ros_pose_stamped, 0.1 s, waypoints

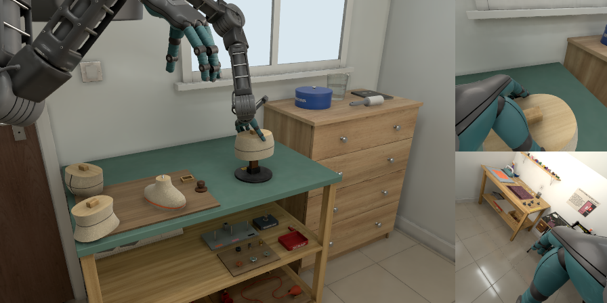R 455 -233 553, 2 7 -100, 97 -25 0, 96, tips 15 -12 123, 21 106 124, 4 106 125, -13 107 122. L 324 462 183, 31 41 -86, 82 -57 3, 96, tips 15 16 121, 21 -107 123, 4 -107 125, -13 -106 122. Base. Camera 785 -781 649, -39 84 -38, 91 42 -1
right_pose: {position: {x: 0.4554, y: -0.2325, z: 0.5529}, orientation: {x: -0.792, y: -0.610, z: -0.028, w: 0.021}}
right_gripper: {position: 0.0960}
right_thumb: {thumb_x: 0.0149, thumb_y: -0.0120, thumb_z: 0.1231}
right_index: {index_x: 0.0211, index_y: 0.1056, index_z: 0.1242}
right_middle: {middle_x: 0.0040, middle_y: 0.1063, middle_z: 0.1253}
right_ring: {ring_x: -0.0125, ring_y: 0.1067, ring_z: 0.1216}
left_pose: {position: {x: 0.3245, y: 0.4620, z: 0.1828}, orientation: {x: -0.853, y: -0.448, z: -0.243, w: 0.112}}
left_gripper: {position: 0.0960}
left_thumb: {thumb_x: 0.0148, thumb_y: 0.0163, thumb_z: 0.1214}
left_index: {index_x: 0.0214, index_y: -0.1074, index_z: 0.1235}
left_middle: {middle_x: 0.0038, middle_y: -0.1067, middle_z: 0.1250}
left_ring: {ring_x: -0.0128, ring_y: -0.1061, ring_z: 0.1218}
base: {forward: 0.0000, left: 0.0000, turn_left: 0.000}

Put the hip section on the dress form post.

right_pose: {position: {x: 0.4554, y: -0.2326, z: 0.5522}, orientation: {x: -0.791, y: -0.610, z: -0.029, w: 0.021}}
left_pose: {position: {x: 0.3245, y: 0.4620, z: 0.1728}, orientation: {x: -0.853, y: -0.448, z: -0.243, w: 0.112}}
left_gripper: {position: 0.0935}
left_thumb: {thumb_x: 0.0117, thumb_y: -0.0118, thumb_z: 0.1244}
left_index: {index_x: 0.0177, index_y: -0.0814, index_z: 0.1284}
left_middle: {middle_x: 0.0065, middle_y: -0.0908, middle_z: 0.1260}
left_ring: {ring_x: -0.0108, ring_y: -0.0973, ring_z: 0.1237}
base: {forward: -0.0001, left: -0.0003, turn_left: 0.001}
